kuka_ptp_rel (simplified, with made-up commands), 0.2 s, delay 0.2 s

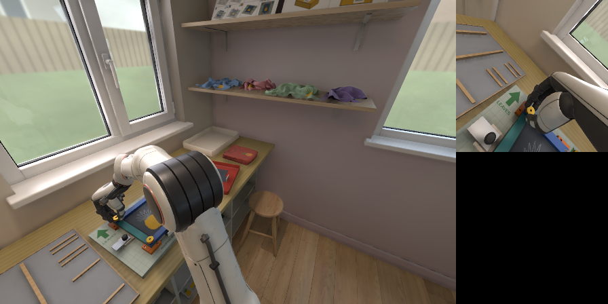R joints 0 18 98 23 42 -66, 693 95 862, -1 0 -100, 84 55 0, 14, tips 15 49 176, 34 81 177, 8 86 178, -14 58 83, -30 58 75. Torso joints 359. Base. Camera 8 95 1452, 64 -59 -49, -68 -73 0

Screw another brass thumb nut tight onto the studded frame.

PTP_REL {A1 -0.37, A2 -0.29, A3 0.29, A4 -1.68, A5 -0.77, A6 3.46}
GRIP(0.1)
SET_thumb({thumb_x 0.1, thumb_y -2.4, thumb_z 1.9})
SET_index({index_x 0.0, index_y 1.3, index_z 0.3})
SET_ring({ring_x 0.0, ring_y 1.4, ring_z -0.3})
